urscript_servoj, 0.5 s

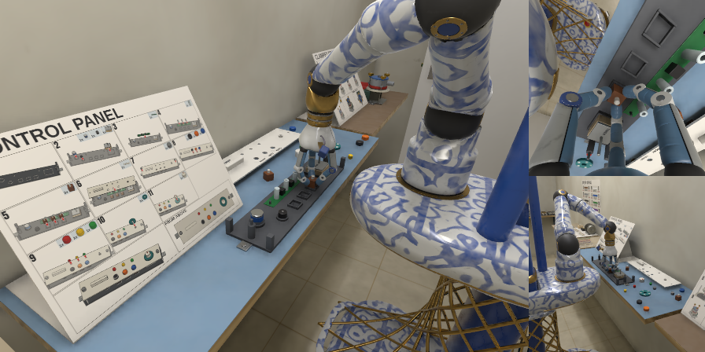R joints -89 51 -86 142 66 58 -45, 325 88 37, 0 0 -100, 100 2 0, 20, tips 0 -17 146, 16 9 146, -16 9 146. Torso joints 527. Base. Camera 72 783 433, 44 -76 -48, -86 -51 3
servoj([-1.5533, 0.8930, -1.4990, 2.4775, 1.1537, 1.0144, -0.7940])
rq_move(219)
set_thumb([0.000, -0.017, 0.146])
set_index([0.016, 0.009, 0.146])
set_middle([-0.016, 0.009, 0.146])
set_torso([0.527])
set_base([0.000, 0.000, 0.0000])

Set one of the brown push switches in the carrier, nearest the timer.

servoj([-1.5387, 0.8959, -1.4734, 2.4827, 1.1757, 0.9993, -0.8077])
rq_move(245)
set_thumb([0.000, -0.008, 0.142])
set_index([0.002, 0.002, 0.139])
set_middle([-0.001, 0.004, 0.139])
set_base([0.000, 0.000, 0.0001])
